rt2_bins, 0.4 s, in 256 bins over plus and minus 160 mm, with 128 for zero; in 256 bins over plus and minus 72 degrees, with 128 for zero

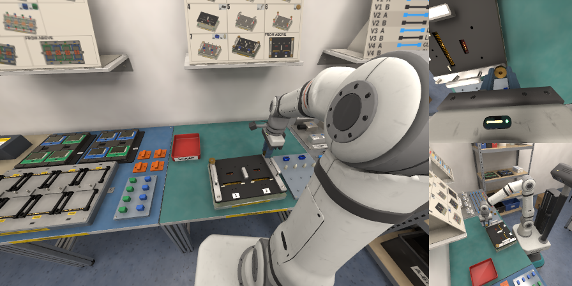R 454 -49 85, 1 0 -100, 99 11 1, 26. Base. Camera 6 155 549, 73 4 -68, 6 -100 0

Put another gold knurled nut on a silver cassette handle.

0 128 128 128 128 129 50 254 128 128 128
